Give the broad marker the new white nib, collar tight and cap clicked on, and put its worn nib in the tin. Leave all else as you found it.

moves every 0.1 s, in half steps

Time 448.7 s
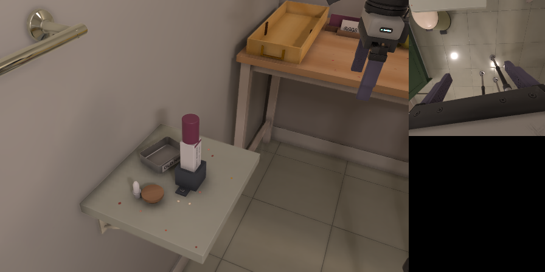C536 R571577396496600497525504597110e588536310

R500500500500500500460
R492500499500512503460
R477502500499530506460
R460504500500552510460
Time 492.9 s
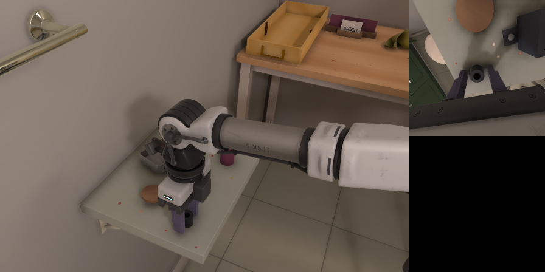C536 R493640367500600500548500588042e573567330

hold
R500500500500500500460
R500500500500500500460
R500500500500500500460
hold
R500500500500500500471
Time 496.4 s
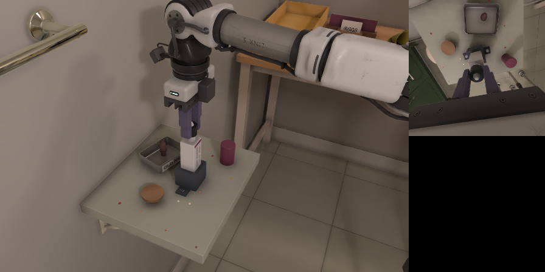C536 R494607397500600500546500589027e570551350

R497502500500456500500
R498502501500418500500
R498500501500398500500
R499500498500394500500
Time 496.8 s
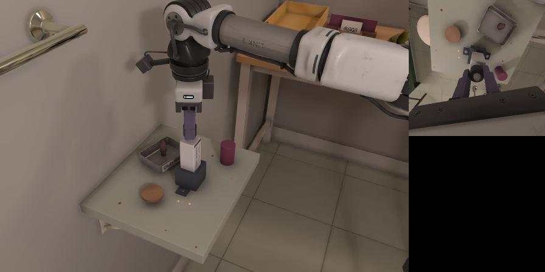C536 R494607397500600500490500599027e570551350

R500500497498394501500
R502500499498394501500
R501500502500394500500
R501500502500392500500
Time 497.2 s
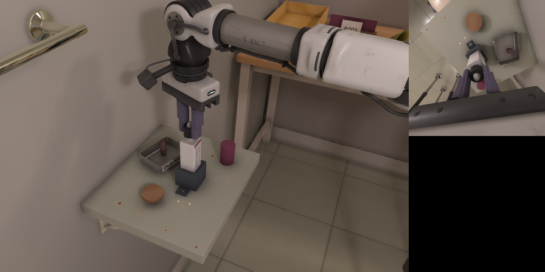C536 R494607397500600500424500565027e571550350

R501502502500392500500
R500500503498394501500
R498500501500394500500
R497500500500394500500
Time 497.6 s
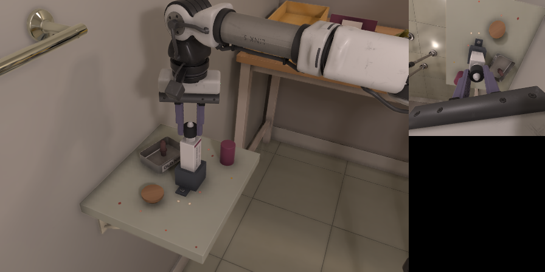C536 R494607397500600500400500493027e571549350

R498502497500392500500
R499500498500400500500
R500502500500436500500
R500504500
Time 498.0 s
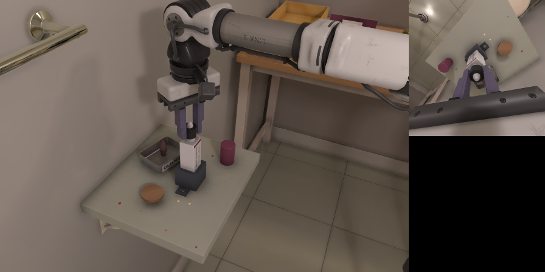C536 R493608397500600500420500440027e571548351

R501502502500496500500
hold
R500500500
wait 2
R502506499
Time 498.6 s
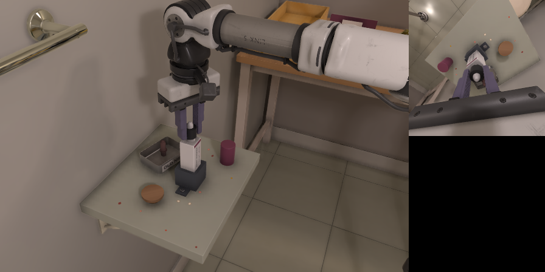C536 R493608397500600500420500440027e571548350

R502510499
R502510499
R500508500499508498500
R500506500499548498500
